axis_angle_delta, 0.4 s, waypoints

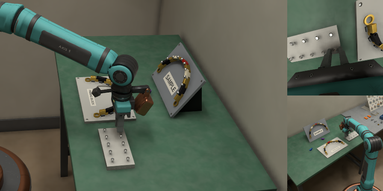R 660 -95 39, 0 0 -100, -28 96 0, 23. Camera 738 -1436 1027, 0 84 -54, 99 6 9

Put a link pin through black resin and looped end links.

position: -0.1 0.0 -0.1; gripper: 0.0
